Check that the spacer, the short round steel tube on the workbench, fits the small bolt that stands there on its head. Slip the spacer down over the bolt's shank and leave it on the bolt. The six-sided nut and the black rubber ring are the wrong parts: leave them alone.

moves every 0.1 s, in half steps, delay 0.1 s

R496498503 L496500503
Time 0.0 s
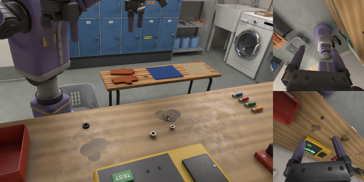C532 R458545370500600500544500590068e402509366 L502553446500600501456500410068e481515498

R499498502500502500500
R508500502499510497500
R521502503499522493500 L499498502
R536504502502534488500
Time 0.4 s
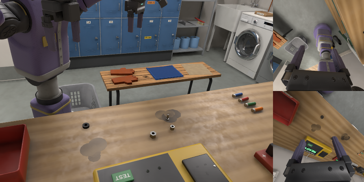C532 R459545370501600500549500587068e403509367 L502553446500600501456500410068e481515498

R552504502504548484500e533508503
R565506502508562482500e541512505
R577508502513574477500e546512508
R586510502517582473500e548516509
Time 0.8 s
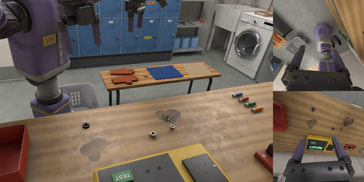C532 R472546370513599502579488561068e409509367 L502553446500600501456501410068e481515498

R593512506523588472500e551520511
R597512507528592470500e555524513
R599514508536594470500e557528514
R596516508543594472500e556534515
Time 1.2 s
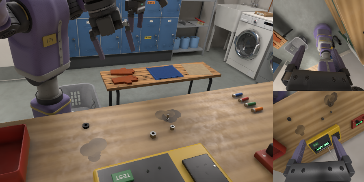C532 R493549371535594503594465495068e419513370 L502553446500600501456501410068e481515498

R592518508548592472500e555536517
R585520509551586474500e549538519
R575520510553580475500e547540518
R565520507551572478500e539538520
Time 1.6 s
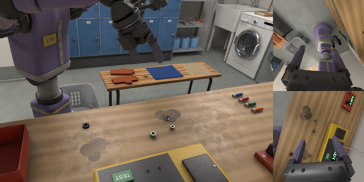C532 R513553372555583505559466427068e430520373 L502553446500600501456500410068e481515498

R553520507548562481500e536536518
R543516506541552484500e529534518
R530514503535540487500
R519510504526528490500
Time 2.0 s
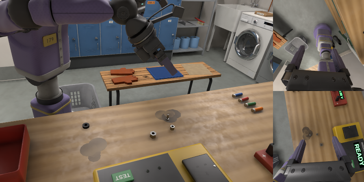C532 R525558373567574505518490402068e436526376 L502553446500600501456500410068e481515498

R508506502516518493500
R501502503
hold
R494498503500500500500
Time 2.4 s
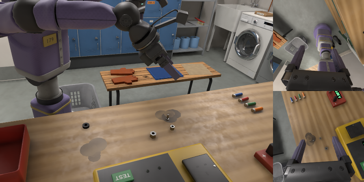C532 R528559373571571505507500400068e438529377 L502553446500600501456500410068e481515498

hold
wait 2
R494502503 L497502501
R494512503e508524502 L497510501e511530492
R495526502e509542500 L497524501e518556492
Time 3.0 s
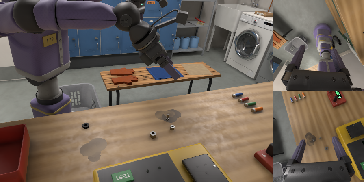C532 R528559374571571505507500400068e438529377 L502553446500600500456500410068e481515498

R495540502e508552498 L497540501e521570491
R495548502e506556497 L497550501e520574493
R493550501e506556497 L497550501e517572491
R495546502e508554498 L497546501e515566490
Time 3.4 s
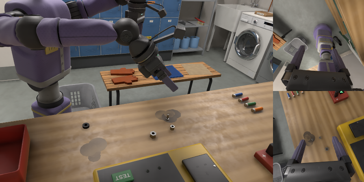C532 R528569373570571505507500400068e438538375 L502563446500600500456500410068e485529498

R494540503e507550499 L495542502e512558491
R492540502e508550498 L495540502e512558491
R495538502e509550500 L497538501e510556490
R495542502e510552499 L497540501e511558488
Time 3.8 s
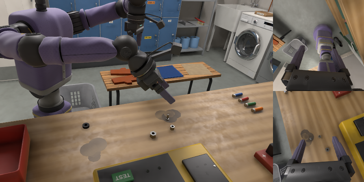C532 R528579373570571505507500400068e438549373 L502573446500600500457500410068e487543497

R495542502e508554498 L497542501e513562489
R495534502e508548498 L496538500e511556488
R494528503e509544500 L495530502e509550489
R494520503e509542500 L496520503e508542491
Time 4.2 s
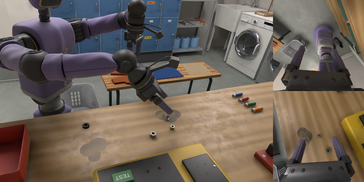C532 R528588373570571505507500400068e438559371 L502581446500600500456500410068e489555496

Re510528503 L496508503
R495500502
hold
hold
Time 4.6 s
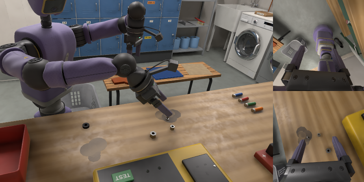C532 R528589373571571505507500400068e438564370 L502583447500600500457500410068e490561495

hold
R501502503500500500469
R509502505
R516506504501500498500
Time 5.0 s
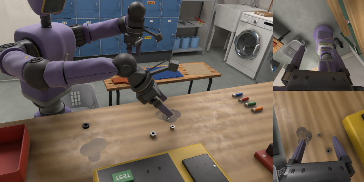C532 R529590373570571505507500400068e439564371 L502583447500600501457500410068e490561495

R520514505 L497500501
R522524506499500497500
R519532506
R513536505499500497500
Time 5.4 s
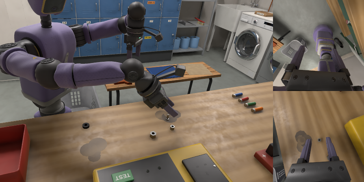C532 R535594374571570505507500400037e443567375 L502583447500600501457500410068e490561495

R507540504
R501536503501500498500
R496530503
R494522503499500497500
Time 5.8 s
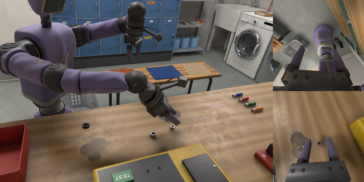C532 R537602375572569505507500400037e446571379 L502583447500600500456500410068e490561495

R492512502499500497500
hold
R492500502
hold
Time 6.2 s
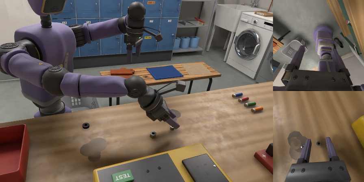C532 R537605374573568505507500400037e446573378 L502583447500600500457500410068e490561495

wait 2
R493508505
R490518506
R491520504
R492518502
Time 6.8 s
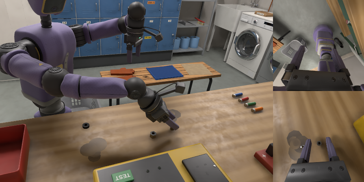C532 R537607375573568505507500400037e445574377 L502583447500600500456500410068e490561495

R492514502
R493508501
hold
hold
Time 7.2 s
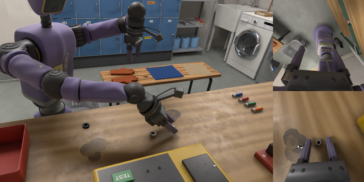C532 R537610375573568505507500400037e445576377 L502583447500600500456500410068e490561495

R494498503500500500463
hold
hold
R492498502
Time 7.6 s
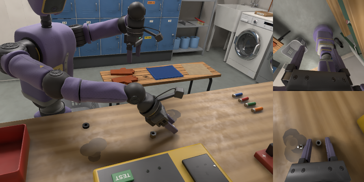C532 R537611375573568505507500400026e446576378 L502583447500600500457500410068e490561495

hold
R492498502
hold
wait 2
R492486502
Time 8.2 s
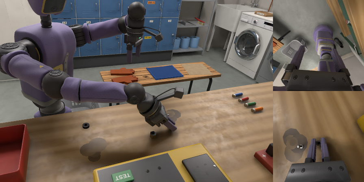C532 R537611375573568505507500400012e445576377 L502583447500600500457500410068e490561495

R490472506
R481458517
R471454527
R463468537
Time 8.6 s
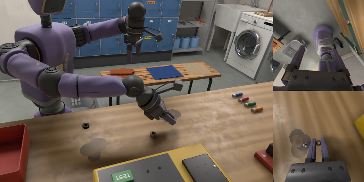C532 R535604377573568505507500400012e444573375 L502583447500600500456500410068e490561495

R458488543
R464502535
R476508523
R486506513
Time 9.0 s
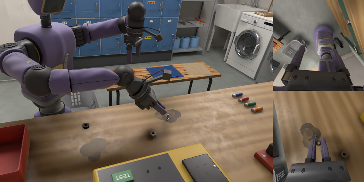C532 R528602384573568505507500400012e438569370 L502583447500600500456500410068e490561495

hold
hold
R497498501
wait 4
R495498502
R492496502
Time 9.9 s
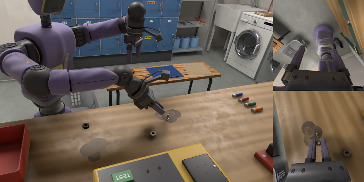C532 R528603385573568505507500400012e438569369 L502583447500600500456500410068e490561495

hold
hold
hold
R507500504
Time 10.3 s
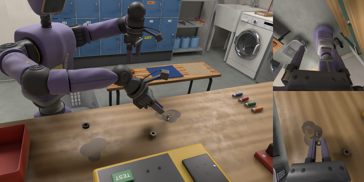C532 R527602385573568505507500400012e437569369 L502583447500600500457500410068e490561495

R518500505
R526502508
R526504508
R519506506
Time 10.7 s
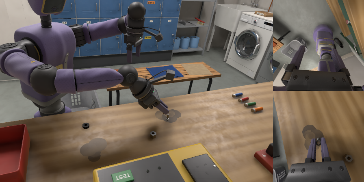C532 R532603386573569506507500400012e441570372 L502583447500600501457500410068e490561495

R511506504
hold
hold
hold
hold
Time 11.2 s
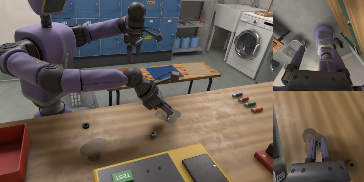C532 R535604387573568505507500400012e444571376 L502583447500600500456500410068e490561495

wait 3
R493502501
R492506502
R494506503
R495506502
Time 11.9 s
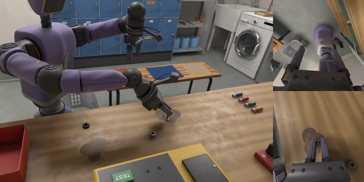C532 R535605387573568505507500400012e444571375 L502583447500600500456500410068e490561495

hold
hold
R495500502
hold
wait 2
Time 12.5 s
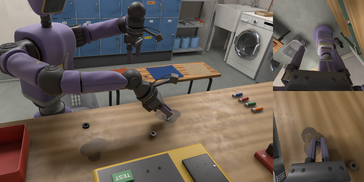C532 R535606387573568505507500400012e444572375 L502583447500600500456500410068e490561495

R495504502
R495510502
R496512500
R496512500
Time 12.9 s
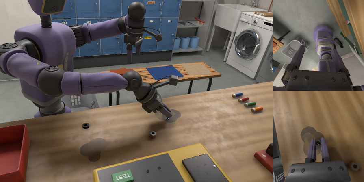C532 R535608387573569505507500400012e444572375 L502583447500600500456500410068e490561495

R495510502
R495506502
hold
hold
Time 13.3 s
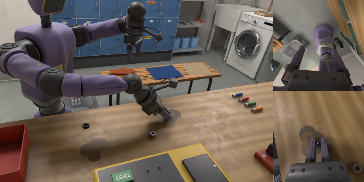C532 R535610387573568505507500400012e444574375 L502583447500600500456500410068e490561495

R495500502500500500510
R495500502500500500509
hold
hold
R495494502
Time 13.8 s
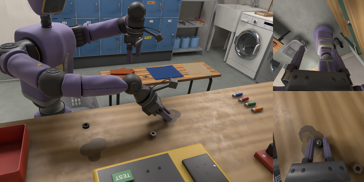C532 R535610387573568505507500400021e444574375 L502583447500600500457500410068e490561495

R493482501
R492468502500500500540
R487446502500500500540
R482428499500500500540
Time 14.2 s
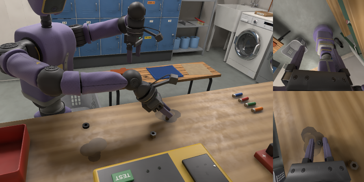C532 R534605387573569505507500400021e444572375 L502583447500600500456500410068e490561495

R472426500500500500540
R466432499500500500530
R469450498
R476470498
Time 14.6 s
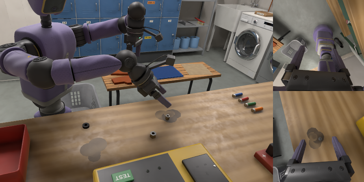C532 R529590387573568505507500400068e440564372 L502583447500600500457500410068e490561495

R487486499
hold
hold
hold
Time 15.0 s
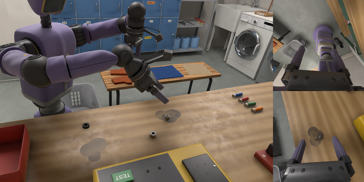C532 R527587386573569505507500400068e438562371 L502583447500600500457500410068e490561495

hold
hold
hold
hold
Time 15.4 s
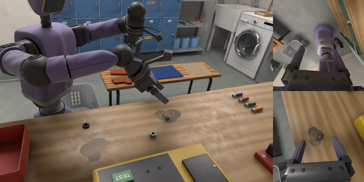C532 R527587386573569505507500400068e438562371 L502583447500600500456500410068e490561495

hold
hold
hold
hold
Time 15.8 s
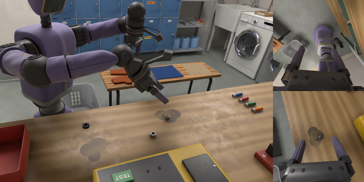C532 R527587386573569505507500400068e438562371 L502583447500600500456500410068e490561495

done
